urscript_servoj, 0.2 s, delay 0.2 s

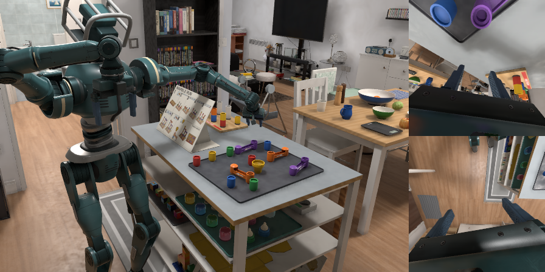R joints 130 39 -106 93 -59 98 -128, 443 -187 431, 0 0 -100, 0 100 0, 110. L joints 49 88 -73 70 60 -74 109, 279 760 125, -25 53 -81, -90 -43 0, 56. Torso joints 473. Base. Camera 1341 -721 779, -65 66 -38, 71 70 1
servoj([2.2683, 0.6819, -1.8551, 1.6286, -1.0325, 1.7153, -2.2324]) # right
rq_move(0) # right
servoj([0.8465, 1.5297, -1.2739, 1.2153, 1.0496, -1.2960, 1.8958]) # left
rq_move(124) # left
set_torso([0.473])
set_base([0.000, 0.000, 0.0000])

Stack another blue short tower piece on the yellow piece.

servoj([2.2667, 0.6831, -1.8558, 1.6317, -1.0335, 1.7128, -2.2310]) # right
servoj([1.0001, 1.2082, -1.3057, 0.9211, 0.8594, -1.3661, 1.8372]) # left
set_torso([0.474])
